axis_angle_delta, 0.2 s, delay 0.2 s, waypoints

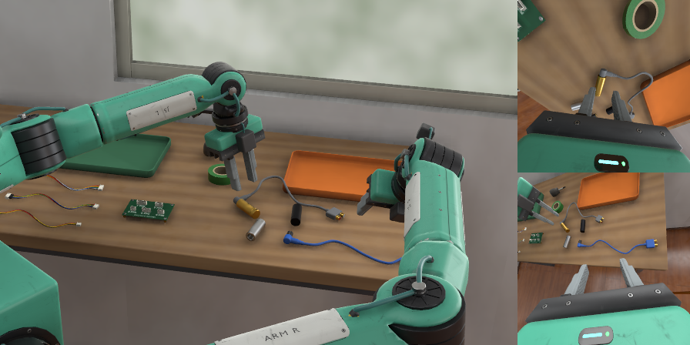R 805 -134 975, 31 58 -76, 72 -66 -21, 60. L 824 209 890, 12 -16 -98, 99 -9 14, 32. Camera -264 -823 1736, 65 59 -48, 68 -73 3

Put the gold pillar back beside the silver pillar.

right position: 0.0 0.1 0.1; rotation: 0.14 0.65 -0.75 0.2
left position: 0.2 1.0 5.4; rotation: 0.09 -0.77 -0.63 0.1
